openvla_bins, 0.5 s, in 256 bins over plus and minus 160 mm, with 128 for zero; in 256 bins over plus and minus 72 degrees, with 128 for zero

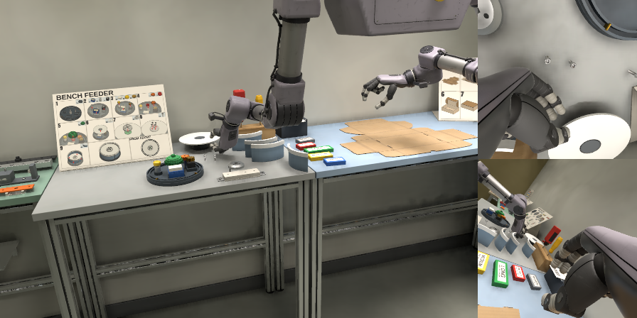R 498 -216 1483, -50 76 40, -84 -55 0, 40, tips 15 19 124, 23 74 126, 5 75 125, -11 40 66, -27 38 60. L -100 -71 1535, -53 1 85, -21 -97 -12, 19, tips 15 -30 124, 22 -64 125, 5 -64 125, -11 -41 66, -27 -37 60. Base. Camera 503, -6 -94 -34

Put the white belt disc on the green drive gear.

128 128 128 128 128 128 108 128 128 128 128 128 128 128 128 128 128 128 128 128 128 128 129 138 134 128 129 129 53 128 128 128 128 128 128 128 128 128 128 128 129 128 128 128 128 128 128
